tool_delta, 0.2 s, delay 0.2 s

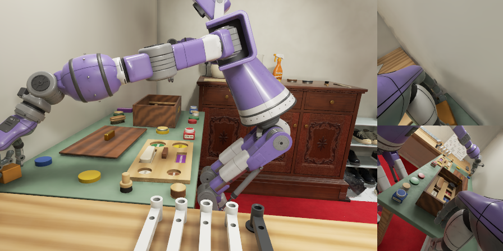R -99 139 1531, 0 100 0, -9 0 -100, 26, tips 15 26 124, 24 67 126, 6 67 125, -10 40 66. L -440 278 549, -19 98 9, 40 0 92, 42, tips 15 -2 124, 22 -60 126, 4 -59 124, -10 -40 66. Base. Camera 1072, 1 27 96, 100 -4 0

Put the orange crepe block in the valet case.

Rt500499500i500500500m500500500r500500500 L509512462500500502484t500495500i499504499m501503500r500500500 B500500500
